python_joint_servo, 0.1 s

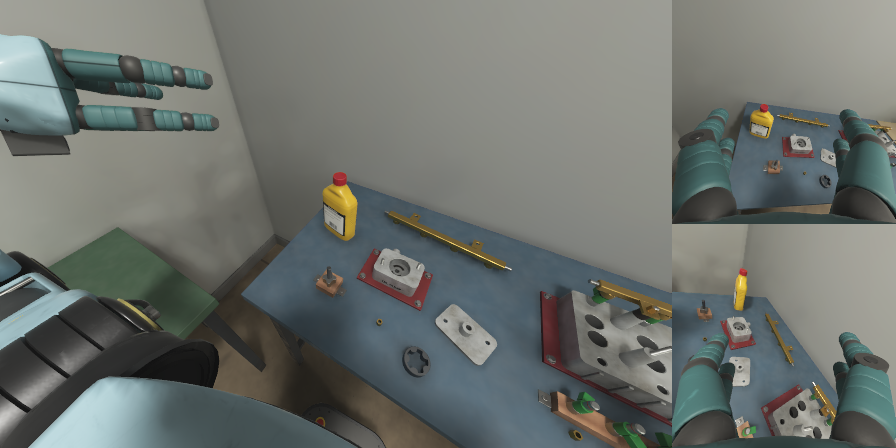R joints -10 45 61 125 109 -89 38, 385 -367 440, 70 63 -35, 71 -57 40, 112, tips 19 -66 131, 19 66 131, -19 66 131, -19 -66 131. L joints -7 68 91 142 -70 94 -47, 297 317 570, 90 -25 -35, -17 -95 24, 112, tips 19 66 131, 19 -66 131, -19 -66 131, -19 66 131. Torso joints 919. Base. Head 25 46. Camera 129 36 661, 62 29 -72, 42 -91 0
right.servo_j([-0.168, 0.783, 1.066, 2.175, 1.906, -1.545, 0.668])
right.gripper.move(0.112)
right.move_thumb(0.019, -0.066, 0.131)
right.move_index(0.019, 0.066, 0.131)
right.move_middle(-0.019, 0.066, 0.131)
right.move_ring(-0.019, -0.066, 0.131)
left.servo_j([-0.130, 1.192, 1.588, 2.486, -1.218, 1.649, -0.823])
left.gripper.move(0.112)
left.move_thumb(0.019, 0.066, 0.131)
left.move_index(0.019, -0.066, 0.131)
left.move_middle(-0.019, -0.066, 0.131)
left.move_ring(-0.019, 0.066, 0.131)
torso.move(0.919)
base.move(0.000, 0.000, 0.000)
head.move(0.437, 0.807)

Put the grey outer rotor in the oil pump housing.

right.servo_j([-0.170, 0.774, 1.083, 2.175, 1.913, -1.558, 0.665])
left.servo_j([-0.122, 1.199, 1.600, 2.490, -1.205, 1.657, -0.810])
base.move(0.024, 0.018, 0.054)
